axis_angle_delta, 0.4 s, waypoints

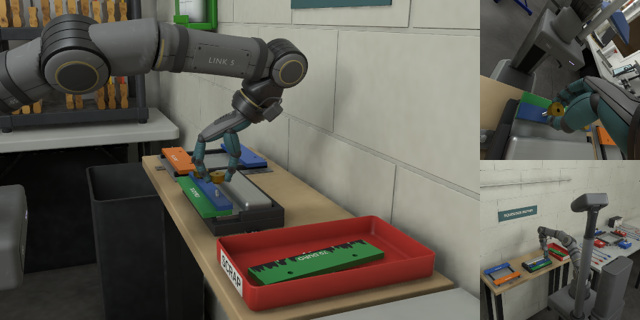R 494 -66 84, 1 1 -100, -88 47 0, 19, tips 12 24 104, 20 55 105, 5 56 105. Base. Camera 245 -834 342, 34 90 -27, 94 -35 0

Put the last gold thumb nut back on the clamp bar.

position: 0.0 0.0 -0.6; rotation: -0.33 0.31 0.89 0.4; gripper: 0.6; thumb: 0.1 1.4 -0.4; index: -0.1 -0.7 -0.2; middle: 0.0 -0.7 -0.2
base: 0.0 0.0 0.0
